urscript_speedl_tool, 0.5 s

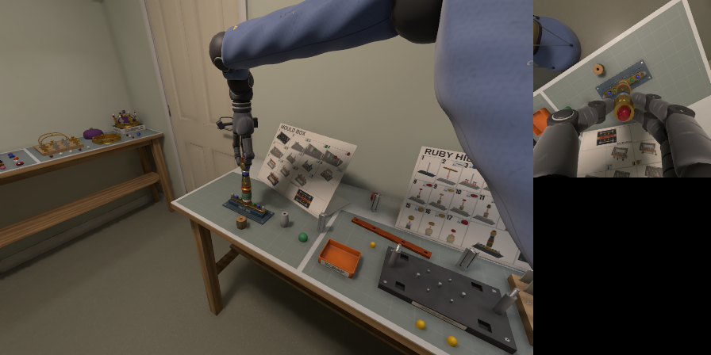R -78 302 677, 0 100 -1, -35 1 94, 26, tips 0 -24 176, 15 24 178, -15 24 177. Base. Head 2 28. Camera 1364, 0 47 88, 100 0 0

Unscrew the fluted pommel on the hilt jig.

speedl(in_tool([-0.004, 0.001, -0.001, 0.00, 0.01, -1.60]), a=5)
rq_move(237)
set_thumb([0.000, 0.001, 0.000])
set_index([0.000, -0.001, 0.000])
set_middle([0.000, 0.001, 0.000])
set_base([0.000, 0.000, 0.000])
set_head([0.00, 0.00])
